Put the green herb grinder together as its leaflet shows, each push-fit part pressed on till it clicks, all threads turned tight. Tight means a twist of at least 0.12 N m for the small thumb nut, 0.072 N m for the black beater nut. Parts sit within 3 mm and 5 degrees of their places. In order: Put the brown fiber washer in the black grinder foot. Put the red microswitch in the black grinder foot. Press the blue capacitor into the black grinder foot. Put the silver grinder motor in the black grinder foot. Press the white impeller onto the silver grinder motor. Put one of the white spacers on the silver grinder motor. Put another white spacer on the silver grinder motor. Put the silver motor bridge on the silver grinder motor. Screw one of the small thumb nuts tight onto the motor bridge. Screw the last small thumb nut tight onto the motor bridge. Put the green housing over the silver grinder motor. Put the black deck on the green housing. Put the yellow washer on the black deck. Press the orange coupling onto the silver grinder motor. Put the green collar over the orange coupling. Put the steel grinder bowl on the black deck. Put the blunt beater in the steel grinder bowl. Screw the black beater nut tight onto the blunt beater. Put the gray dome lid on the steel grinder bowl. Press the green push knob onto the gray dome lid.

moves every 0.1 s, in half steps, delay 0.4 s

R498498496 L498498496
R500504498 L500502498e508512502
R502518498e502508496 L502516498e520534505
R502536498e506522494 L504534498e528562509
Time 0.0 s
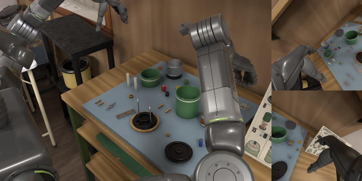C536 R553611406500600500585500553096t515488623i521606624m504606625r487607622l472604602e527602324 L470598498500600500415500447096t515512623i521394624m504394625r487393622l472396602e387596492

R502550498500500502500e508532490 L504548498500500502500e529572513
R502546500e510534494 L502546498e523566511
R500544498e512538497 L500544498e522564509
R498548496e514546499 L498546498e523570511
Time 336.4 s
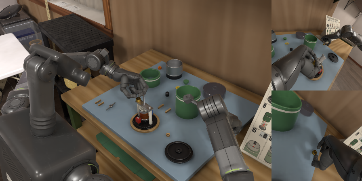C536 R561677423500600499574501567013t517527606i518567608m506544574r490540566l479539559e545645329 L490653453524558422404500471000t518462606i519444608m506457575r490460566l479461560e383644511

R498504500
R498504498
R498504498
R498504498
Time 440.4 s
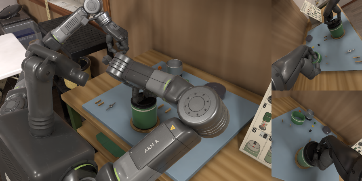C536 R496651448497600503576501565007t518530607i518561608m506545563r490543556l478542551e529599368 L472638512499600500410499544005t517467607i518439608m507457574r490460566l478461560e390631510

Rt501514493i503486493
R500500496498500502500t500503499i500496499
Rt499499500i499501500
Rt499498500i499502500
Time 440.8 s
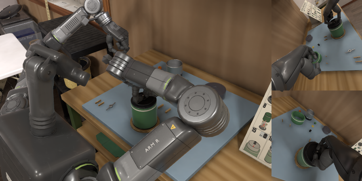C536 R496651448497600503576500565007t518530607i518561608m506545563r490543556l478542551e529599368 L472638512499600500410499544005t517467607i518439608m507457574r490460566l478461560e390631510

Rt500497500i500503500
Rt500497500i500503500
Rt499495500i499506500m500499503r500499502l500499501
Rt499498499m500499506r500500504l500500503
Ri499503499m500500506r500499503l500499504
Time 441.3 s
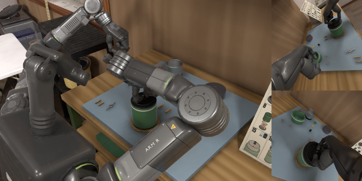C536 R496651448496600501576502565010t518529607i518562608m506545563r490543556l478542551e529599368 L472638512499600500410499544005t517467607i518439608m507457574r490460566l478461560e390631510

Ri500501499m500500506r500498506
Rm500500505l501497504
Rr500499505l501498503
Rm500500502r500500502l501499503
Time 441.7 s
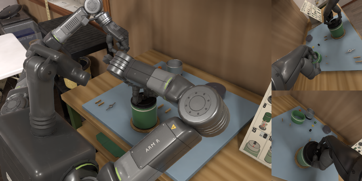C536 R496651448496600502576502565016t517525607i517568608m506544568r490542559l478541553e529599368 L472638512499600500410499544005t517467607i518439608m507457574r490460566l478461560e390631510

Rr500500502
hold
Lt500501499i500499499
R502486496500496498500 L512504495500490500500t500507501i499493500
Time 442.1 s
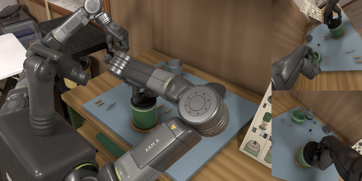C536 R496651448496600502576502565016t517525606i517569608m506544574r490540565l479539558e529599368 L472638512499600500410499544005t517467607i518439608m507457574r490460566l478461560e390631510

R504470492500492498500 L530512491500478500500t500507500i499493500
R517462481500486500500 L545520490500468500500
R532462466500480500500 L553524489500462500500
R549468446500478500500 L559524487502462500500
R561474431500478498500 L561524487502462500500
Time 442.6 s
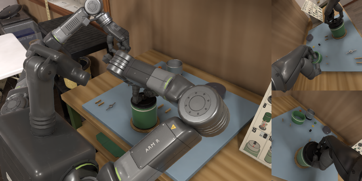C536 R497648448497600501574501567016t517525606i517569608m506544574r490540566l479539559e529599367 L474639512499600500407499538013t517473607i517433608m507457574r490460566l478461560e390632510

R570482423500478498500e531540393 L563524487502460500500
R574488420500478498500e523544391 L563526487500460498500
R572490421498482498500 L563524487500462498500
R572490421498482500500 L563524489500462498500
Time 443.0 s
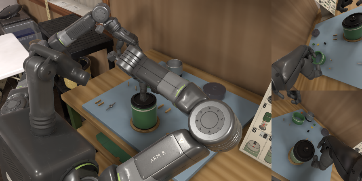C536 R506642439497600501564501577016t517525606i517569608m506544574r490540566l479539559e534603352 L486644510499600500401499512015t517474607i517432608m507457574r490460566l478461560e395632510

R572492421498482500500 L563524489502460500500
R574492422500482498500 L563524489502460500500e553488487
R572492421500484498500 L563524487502462500500e557486483
R566492425498484498500 L559524489500462498500
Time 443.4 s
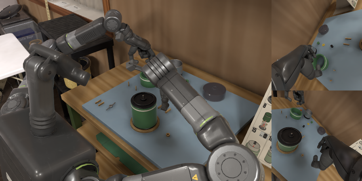C536 R521640423498600500553501585016t517525606i517569608m506544574r490540566l479539559e538613331 L499650508499600499401499485015t517474607i517432608m507457574r490460566l478461560e403631509

R559490435498484498500 L557524491500460498500
R549492446498486498500 L553526491500460498500
R534492462500490500500 L550524492502462500500
R521492473500492500500 L546524492502462500500
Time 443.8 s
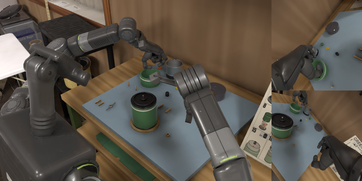C536 R534639409499600500544500590016t517525606i517569608m506544574r490540566l479539559e537621317 L510655506499600500408499462015t517474607i517432608m507457574r490460566l478461560e411629507

R511494487 L542524492500460498500
L538524494500460498500
L534524496500460500500
L528524493502462500500e552498462
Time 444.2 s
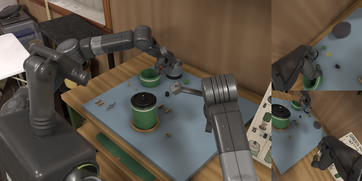C536 R544638398499600500535500594016t517525606i517569608m506544574r490540566l479539559e535628307 L523661504499600500424499435015t517474607i517432608m507457574r490460566l478461560e427628500

L522524495502462500500
L516522497502462498500
L510526498500466498500
L504532498500472500500
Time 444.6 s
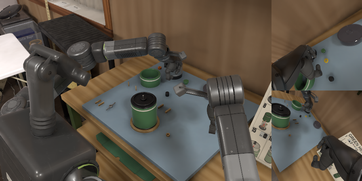C536 R545638398499600500534501594016t517525606i517569608m506544574r490540566l479539559e535628307 L530665503499600499442499419015t517474607i517432608m507457574r490460566l478461560e436629495

L498532500500482500500
L498530500
L496522500
hold
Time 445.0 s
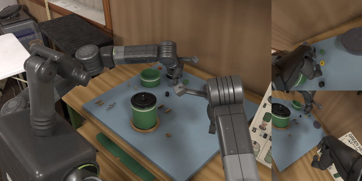C536 R545638398499600500534501594016t517525606i517569608m506544574r490540566l479539559e535628307 L534671502500600500464500407015t517474607i517432608m507457574r490460566l478461560e444630489

hold
hold
hold
hold
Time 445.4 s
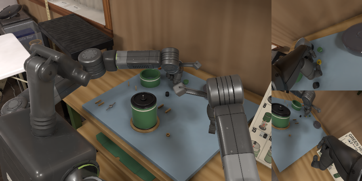C536 R545638398499600500534501594016t517525606i517569608m506544574r490540566l479539559e535628307 L534677502500600500469500405015t517474607i517432608m507457574r490460566l478461560e446633488

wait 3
R496496502 L496498502
R494496502 L494498504
Re498494500
hold
hold
L498496500
hold
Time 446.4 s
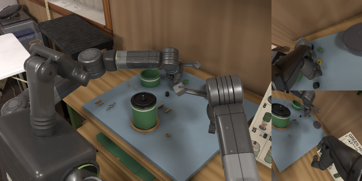C536 R544637398499600500534501594016t517525606i517569608m506544574r490540566l479539559e535628308 L533677502500600500469500405015t517474607i517432608m507457574r490460566l478461560e446633488

L498500498
L500506498
L500510498
L498510500
L496508500
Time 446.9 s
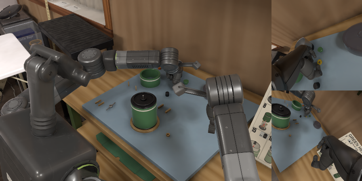C536 R544637398499600500534501594016t517525606i517569608m506544574r490540566l479539559e534627307 L533677503500600500469500405015t517474607i517432608m507457574r490460566l478461560e446633488

L496506500
L496504500
L498502500
L498502500
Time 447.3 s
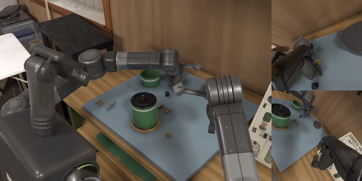C536 R544637398499600500534501594016t517525606i517569608m506544574r490540566l479539559e534627307 L534679502500600500469500405015t517474607i517432608m507457574r490460566l478461560e446634488

L498502500
L496502500
L496502500
hold
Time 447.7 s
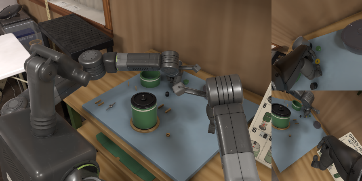C536 R544637398499600500534501594016t517525606i517569608m506544574r490540566l479539559e534627307 L534680502500600500469500405015t517474607i517432608m507457574r490460566l478461560e446635488

hold
L498498500
hold
Lt500501499i500499500
hold
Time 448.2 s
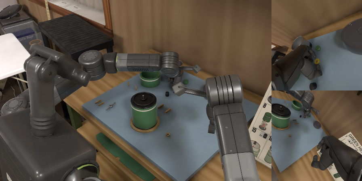C536 R544637398499600500534501594016t517525606i517569608m506544574r490540566l479539559e534627307 L534681502500600500469500405015t517474607i517432607m507457574r490460566l478461560e446635488

hold
Lt500500501i500499501
Lt500496501i500504501
hold
L496498500t500496500i501505500
Lt500497500i501505500
Li501505500
Lt500498500i500505500
Lt500501499i500501499
